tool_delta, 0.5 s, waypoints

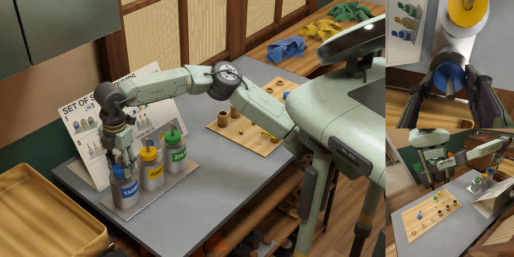R -238 890 1006, 0 100 0, 87 0 -50, 53. Base. Camera 1042, -2 60 80, 100 3 0

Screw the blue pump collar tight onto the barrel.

R500500500500500503515 B500500500
